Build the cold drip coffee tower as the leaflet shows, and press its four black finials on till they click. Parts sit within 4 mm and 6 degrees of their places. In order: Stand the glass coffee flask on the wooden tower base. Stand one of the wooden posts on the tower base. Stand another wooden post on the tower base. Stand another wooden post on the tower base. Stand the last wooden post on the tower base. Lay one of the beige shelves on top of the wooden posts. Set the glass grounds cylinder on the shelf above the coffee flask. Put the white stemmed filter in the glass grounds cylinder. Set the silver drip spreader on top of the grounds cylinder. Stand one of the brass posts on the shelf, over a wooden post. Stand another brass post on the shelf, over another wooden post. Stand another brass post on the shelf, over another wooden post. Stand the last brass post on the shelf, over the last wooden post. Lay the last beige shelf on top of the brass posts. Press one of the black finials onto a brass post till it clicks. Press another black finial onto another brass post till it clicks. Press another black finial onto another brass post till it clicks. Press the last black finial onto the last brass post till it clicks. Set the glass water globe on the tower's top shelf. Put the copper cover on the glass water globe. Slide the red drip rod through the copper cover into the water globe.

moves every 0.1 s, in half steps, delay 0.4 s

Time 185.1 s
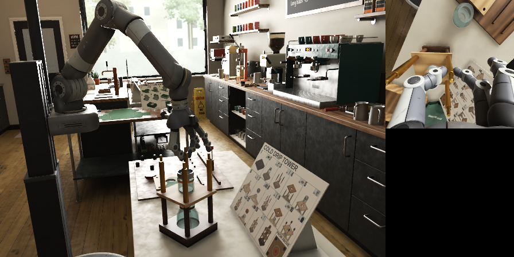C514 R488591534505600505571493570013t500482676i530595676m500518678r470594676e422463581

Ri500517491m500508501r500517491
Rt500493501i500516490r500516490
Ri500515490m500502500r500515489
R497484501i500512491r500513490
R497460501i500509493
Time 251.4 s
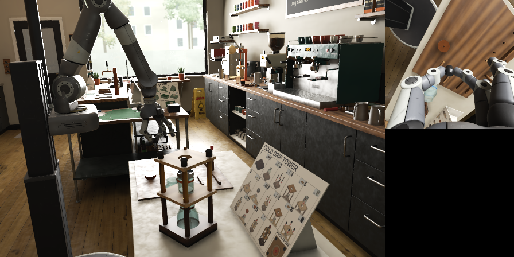C514 R449601632504600504571495570016t500479675i530595677m500517677r470594676e402446611

R540458410
R540458410
R540458410
R540458410
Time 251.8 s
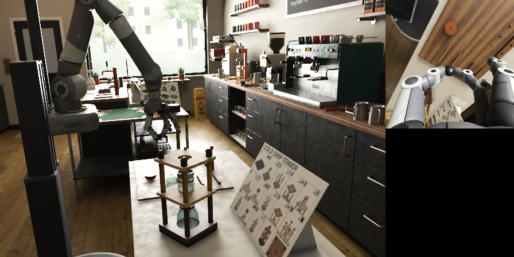C514 R457592612504600504571495570016t500479675i530595677m500517677r470594676e396443603

R538458409
R538458409
R539458412
R539460412
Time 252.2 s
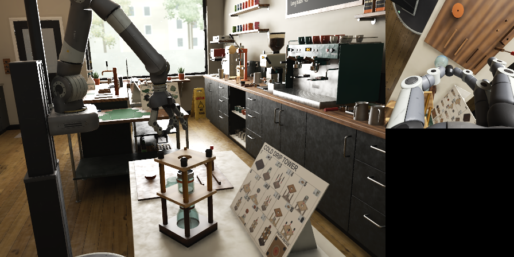C514 R466582591503600504571495570016t500479675i530595677m500517677r470594676e394443597

R540460410e516514463
R538460409
R538462409
R539472412
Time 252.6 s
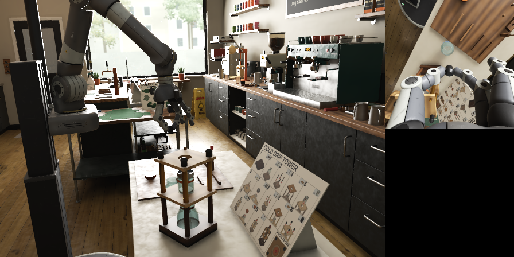C514 R474573571503600504571495570016t500479675i530595677m500517677r470594676e396444592

R537486418
R531508432
R520528452
R509542478
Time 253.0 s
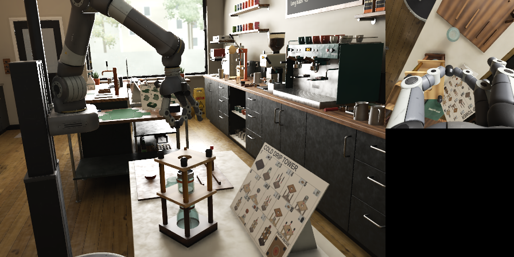C514 R482564551503600504571495570016t500479675i530595677m500517677r470594676e400448584

R504546495
R500536500
R499524502
R499512502501500498500
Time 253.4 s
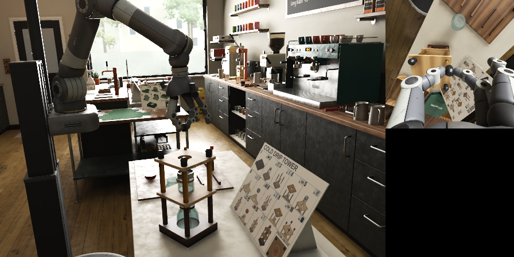C514 R489565535503600504571495570016t500479675i530595677m500517677r470594676e407455576

hold
hold
hold
hold
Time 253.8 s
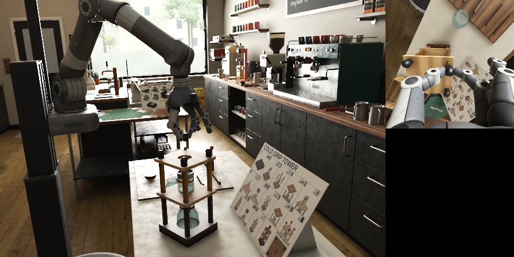C514 R489573535503600504571495570016t500479675i530595677m500517677r470594676e410457574

R500502500
R498506499
R498508499
R498510499
R498510499
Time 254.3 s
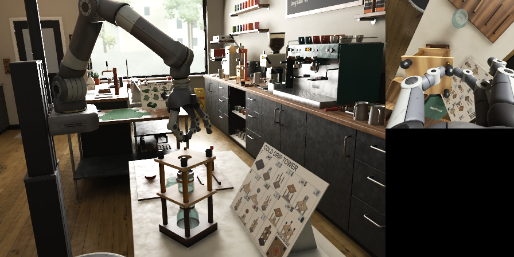C514 R489573535504600504571495570016t500479675i530595677m500517677r470594676e410457573

R498510499
R497508501
R497508501
R500508500
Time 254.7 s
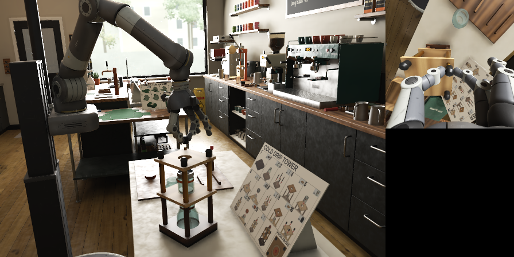C514 R489575535504600504571495570016t500479675i530595677m500517677r470594676e410457573

R500510500
R500510500
R500510500
R500510500
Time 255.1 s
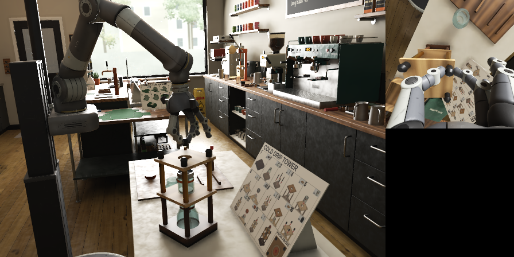C514 R488577535504600504571495570016t500479675i530595677m500517677r470594676e411458573

R499510502
R499510502
R500510500
R500510500
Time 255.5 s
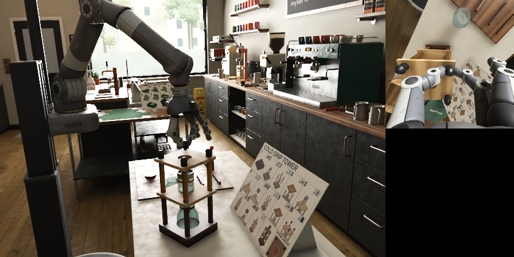C514 R488580534504600504571495570016t500479675i530595677m500517677r470594676e412459572

hold
hold
R500506500t500514495m500478491
Rt500499500m500499500
